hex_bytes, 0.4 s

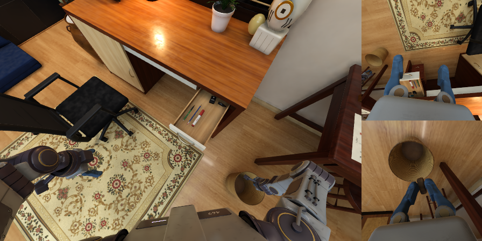R 498 893 -93, 22 98 1, 19 -5 98, 12. L -308 452 16, 4 100 5, -50 -2 86, 72. Base. Camera 976, 0 93 36, 100 0 0

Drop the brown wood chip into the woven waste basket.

6A55DDAB38157517F0FFF800800800800800800000800800800
